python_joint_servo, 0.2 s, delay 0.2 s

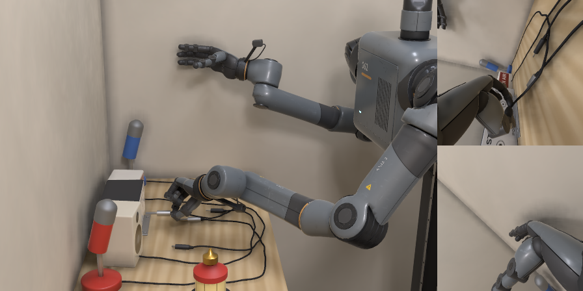R joints -24 32 14 135 -29 -32 144, 494 -430 392, 97 24 3, 23 -96 16, 96, tips 17 -13 122, 29 106 124, 6 107 125, -18 107 121. L joints 31 9 -58 82 11 -29 -19, 577 -173 43, 62 -14 -77, -8 97 -24, 0, tips 16 -37 107, 25 -54 110, 6 -45 64, -14 -42 57. Torso joints 682. Camera 693 1315 735, -15 -93 -32, -99 16 0
right.servo_j([-0.413, 0.552, 0.250, 2.350, -0.511, -0.567, 2.515])
right.gripper.move(0.096)
right.move_thumb(0.017, -0.013, 0.122)
right.move_index(0.029, 0.106, 0.124)
right.move_middle(0.006, 0.107, 0.125)
right.move_ring(-0.018, 0.107, 0.121)
left.servo_j([0.548, 0.164, -1.021, 1.432, 0.191, -0.509, -0.334])
left.gripper.move(0.000)
left.move_thumb(0.016, -0.037, 0.107)
left.move_index(0.025, -0.054, 0.110)
left.move_middle(0.006, -0.045, 0.064)
left.move_ring(-0.014, -0.042, 0.057)
torso.move(0.682)

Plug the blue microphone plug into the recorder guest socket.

right.servo_j([-0.412, 0.552, 0.250, 2.349, -0.511, -0.566, 2.515])
left.servo_j([0.547, 0.135, -1.002, 1.397, 0.161, -0.511, -0.320])
left.move_thumb(0.018, -0.041, 0.106)
left.move_index(0.024, -0.049, 0.106)
left.move_middle(0.006, -0.044, 0.064)
left.move_ring(-0.013, -0.042, 0.057)
